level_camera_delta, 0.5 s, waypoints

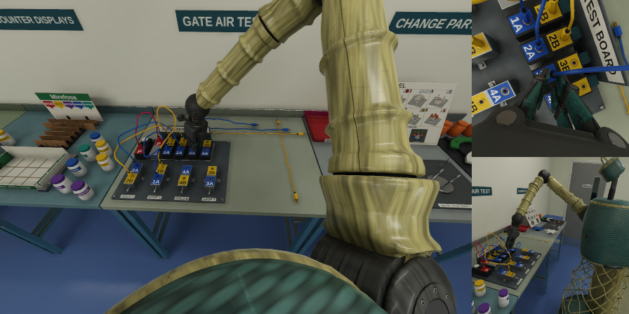R -185 572 627, -23 95 20, 67 1 74, 15. Base. Head -30 46. Camera 670, 0 72 69, 100 0 0

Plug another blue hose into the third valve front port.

R499516499501500500485 B500500500 E501500
